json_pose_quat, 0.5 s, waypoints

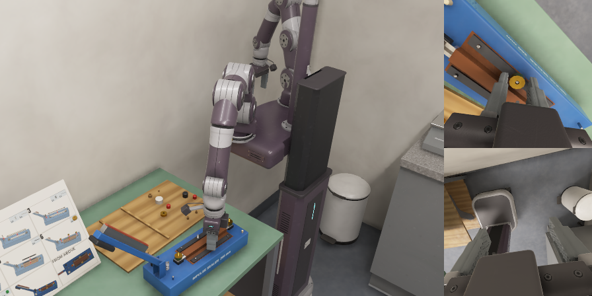R 303 -278 253, 0 0 -100, 0 -100 0, 94. L -105 518 89, 0 -1 -100, -50 86 -1, 31. Base. Camera -810 1409 1127, 52 -68 -51, -77 -63 5
{"right": {"position": [0.303, -0.278, 0.253], "rotation": [0.000, 1.000, 0.000, 0.000], "gripper": 0.094}, "left": {"position": [-0.105, 0.518, 0.089], "rotation": [0.000, 0.260, -0.966, 0.003], "gripper": 0.031}, "base": [0.000, 0.000, 0.000]}

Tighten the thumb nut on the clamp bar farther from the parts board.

{"right": {"position": [0.303, -0.279, 0.253]}, "left": {"position": [-0.105, 0.519, 0.088], "rotation": [0.000, 0.671, -0.742, 0.003], "gripper": 0.026}}
